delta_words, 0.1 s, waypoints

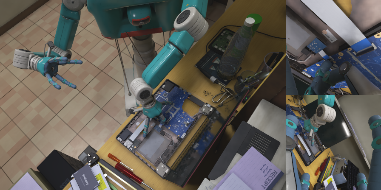R -344 610 429, 93 7 -35, -32 -24 -92, 126, tips 0 -73 123, 72 0 123, 0 72 123, -72 0 123. L -12 846 316, 28 93 -23, -72 37 59, 0, tips 0 -23 85, 97 0 108, 0 -13 123, -95 0 108. Camera 870, -9 88 47, 99 10 0

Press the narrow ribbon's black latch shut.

R right 0 tipaway 0 L left 1 down 3 near 1 tipaway 0 open 1t500500499i503500497m500500500r500500500
